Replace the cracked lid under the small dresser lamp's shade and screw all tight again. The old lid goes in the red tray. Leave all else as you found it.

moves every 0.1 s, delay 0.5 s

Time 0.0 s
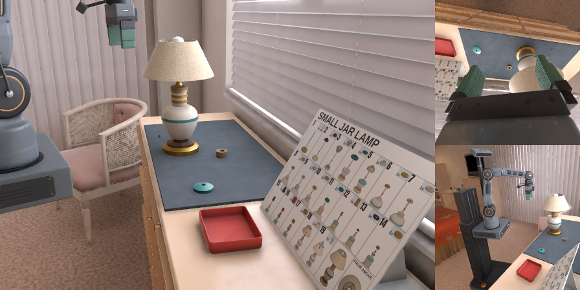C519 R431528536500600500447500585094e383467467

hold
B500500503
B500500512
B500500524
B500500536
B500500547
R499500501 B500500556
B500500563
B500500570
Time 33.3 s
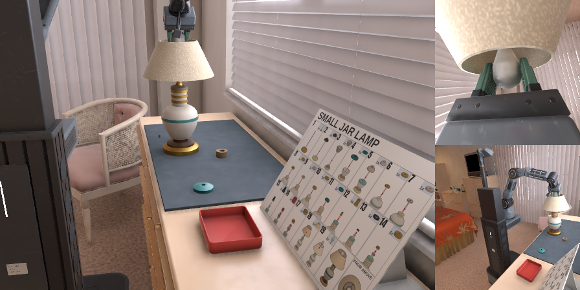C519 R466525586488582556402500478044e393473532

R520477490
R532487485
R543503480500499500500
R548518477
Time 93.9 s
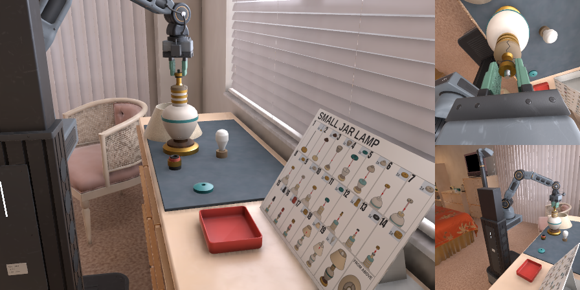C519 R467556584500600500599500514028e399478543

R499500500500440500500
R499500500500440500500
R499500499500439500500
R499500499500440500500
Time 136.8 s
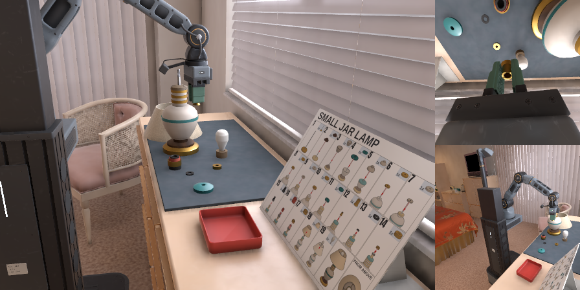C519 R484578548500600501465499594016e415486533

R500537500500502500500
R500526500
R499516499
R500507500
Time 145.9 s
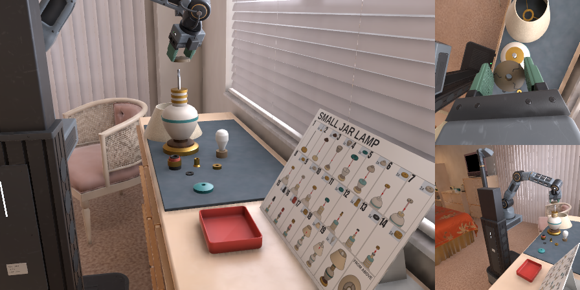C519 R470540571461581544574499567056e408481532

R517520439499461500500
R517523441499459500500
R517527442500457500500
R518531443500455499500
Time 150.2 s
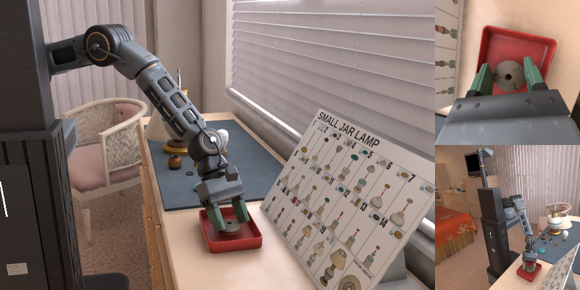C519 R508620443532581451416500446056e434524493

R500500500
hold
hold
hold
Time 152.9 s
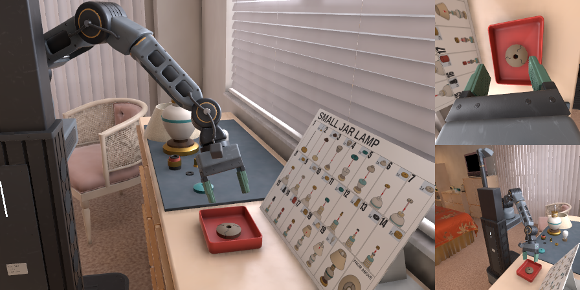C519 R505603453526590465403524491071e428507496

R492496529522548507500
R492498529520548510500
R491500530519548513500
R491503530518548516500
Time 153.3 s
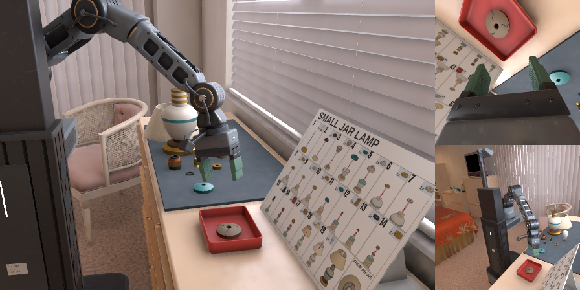C519 R502598466515598488424519562071e427504498

R492505530516547519500
R491506531515547522500
R491508532513545524500
R490512533512543526500
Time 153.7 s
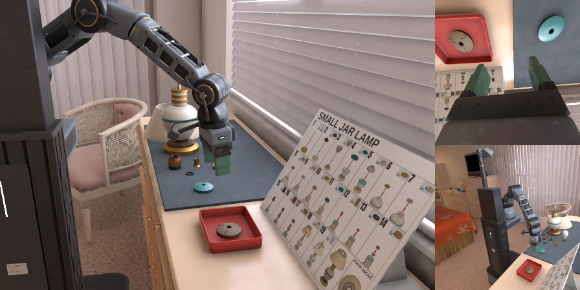C519 R498597479505599512484489598071e428505498

R491515532510539527500
R492518527508532524500
R495519519505523518500
R497518510503513511500
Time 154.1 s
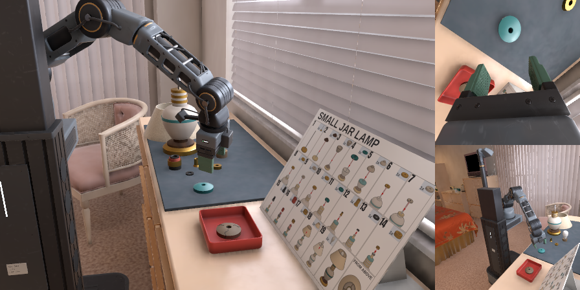C519 R495599492494593536556473579071e430509499

R499513504502506505500
R499507501
hold
hold
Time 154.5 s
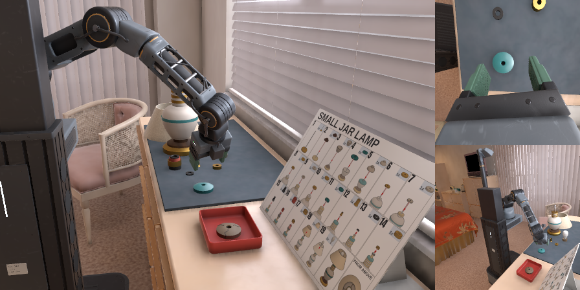C519 R492605504486583554593494535071e434516499

hold
R498505499
R495512498
R494520497
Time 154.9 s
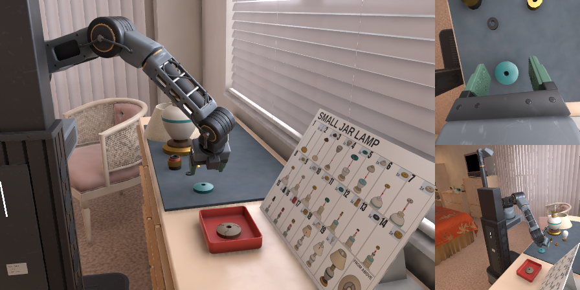C519 R491610506485581557596500526071e435519499

R496523498
R498520499
R500514500
R500507500
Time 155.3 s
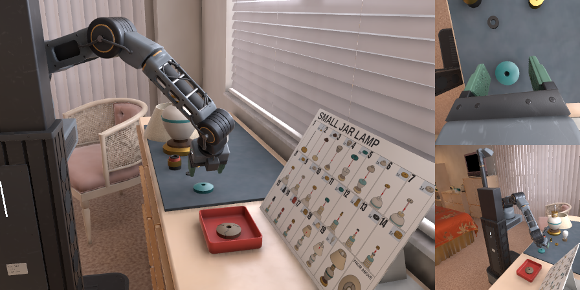C519 R490613506484581557596500527071e435520498

hold
hold
R500500500500500500479
hold
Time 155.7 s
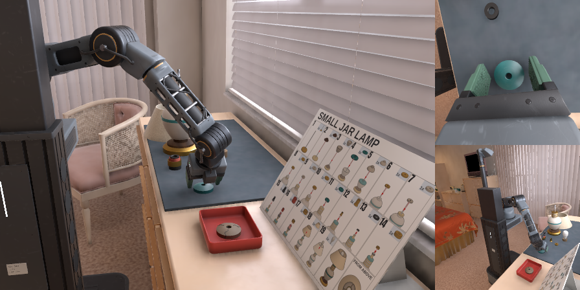C519 R489621505485581557596500527071e436525498

hold
hold
hold
hold
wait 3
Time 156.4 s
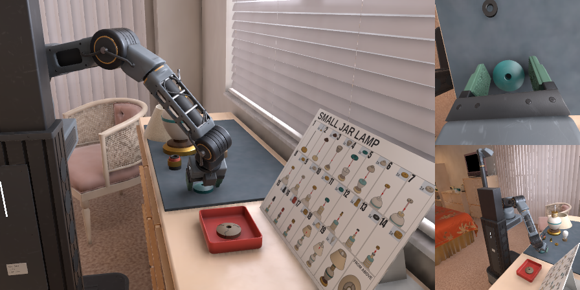C519 R489622505485581557596500527064e436526498

R500500500500500500504
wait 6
R500493500
R499485501
R498475506
R497467512500498500500
R495460522500497501500
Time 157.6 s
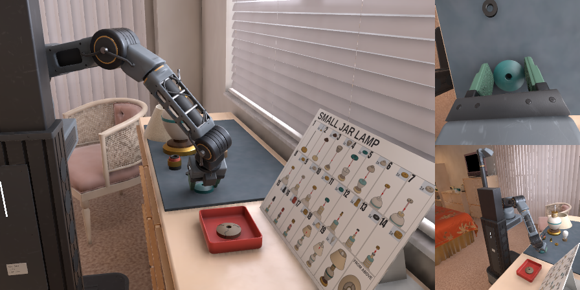C519 R489622505485581557596500527057e436526498

R492457531500496501500
R491455538500495500500
R490456540500495500500
R490457542500495500500
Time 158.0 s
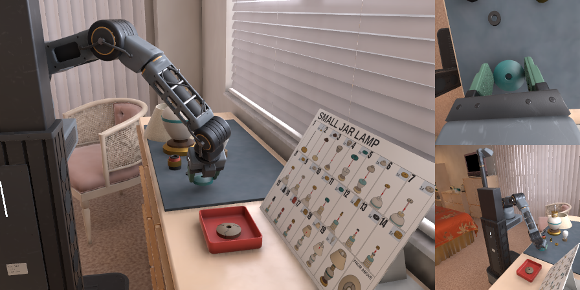C519 R488612508484581557596499527057e434517500

R490459542501494501500
R490460543501493501500
R490460543500494500500
R490460544500494500500
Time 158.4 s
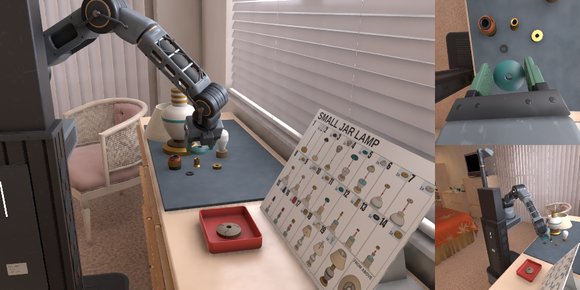C519 R485593523481581555594500534057e428502509

R489461544501494500500
R489461545501494500500
R488462544500494501500
R489465541500495501500
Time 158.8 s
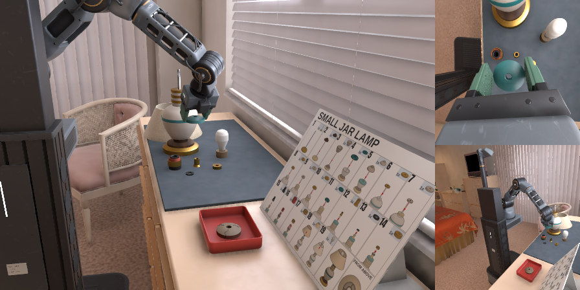C519 R481575542476581553591500542057e421491519

R490468537501497500500
R491473531501498500500
R492478525500498500500
R495486517
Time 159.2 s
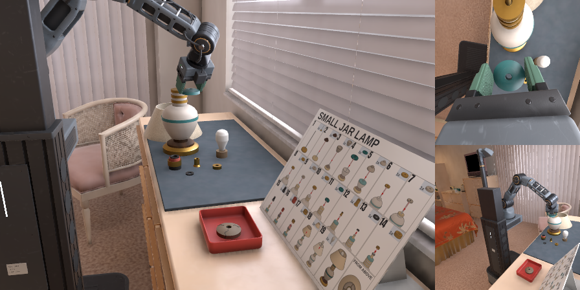C519 R476558561471581551587500550057e413484527

R497491511
R498495505
R499498502
hold
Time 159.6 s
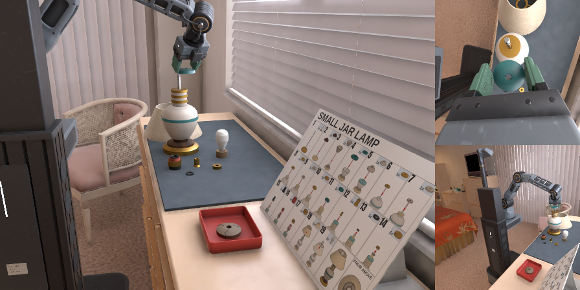C519 R472547575469581549585500553057e409481532

hold
R497501504
R493502510
R490502516
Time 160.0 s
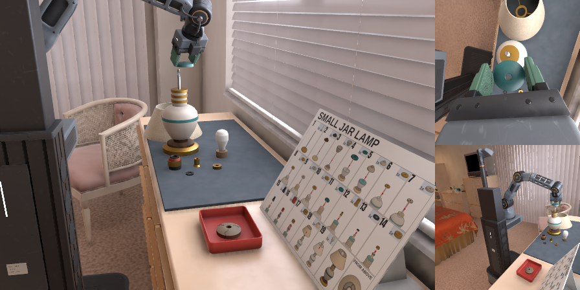C519 R471544578468581549584500554057e408481533

R489503518
R489503515
R493502510
R496500505
hold
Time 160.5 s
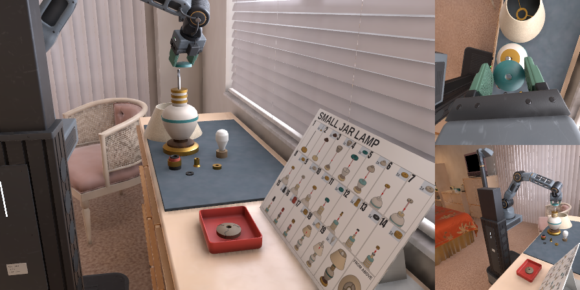C519 R469545582468581549584500554057e407480534

hold
hold
R501501500
R501503500
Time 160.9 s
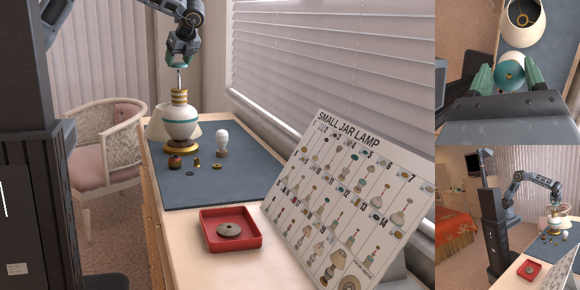C519 R465546587468581549584500554057e405479536

R500505500
R500505500
R500505500
R500505500
R499505500
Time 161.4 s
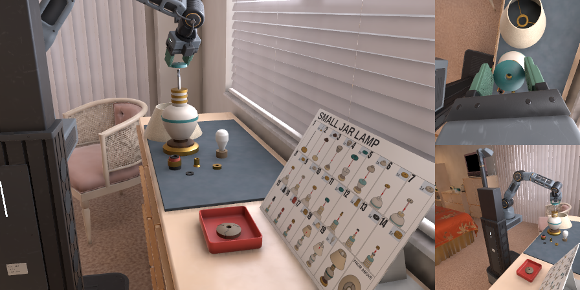C519 R465546587468581549584500554057e405480536

R500506500
R500506500
R500505500
R500505500
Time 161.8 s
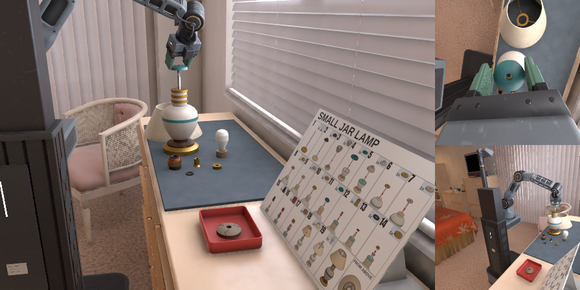C519 R465548587468581549584500554057e406480536

R500505500
R500505500
R500505500
R500505500
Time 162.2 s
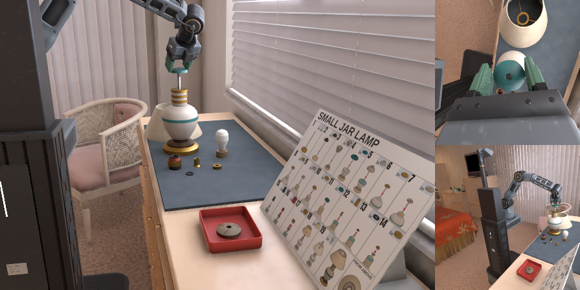C519 R465551587468581549584500554057e406481536

R500505500
R500505500
R500505500
R500505500
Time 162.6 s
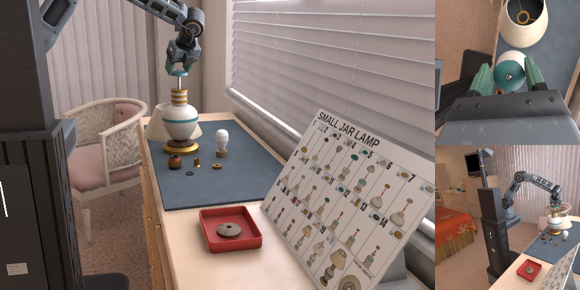C519 R465553587468581549584500554057e407481537

R500505500
R500505500
R500505500
R500505500
